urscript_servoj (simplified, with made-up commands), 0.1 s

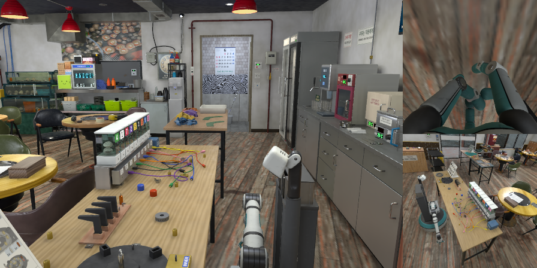R joints 91 64 72 0 45 -25, 50 -644 194, 0 1 -100, 40 -92 0, 39, tips 0 28 100, 19 -6 146, 16 22 108, -16 22 109, -19 -6 146. Torso joints 121. Base. Camera 142 1248 1418, 11 -97 -21, -99 -12 -1
servoj([1.5867, 1.1172, 1.2483, 0.0027, 0.7800, -0.4306])
rq_move(192)
set_thumb([0.000, 0.028, 0.100])
set_index([0.019, -0.006, 0.146])
set_middle([0.016, 0.022, 0.108])
set_ring([-0.016, 0.022, 0.109])
set_little([-0.019, -0.006, 0.146])
set_torso([0.121])
set_base([0.000, 0.000, 0.0000])

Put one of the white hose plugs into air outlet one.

servoj([1.5216, 1.2124, 1.1437, 0.0024, 0.7863, -0.4507])
rq_move(193)
set_thumb([0.000, 0.028, 0.099])
set_index([0.019, -0.006, 0.147])
set_little([-0.020, -0.006, 0.146])
set_base([0.000, 0.000, -0.0001])
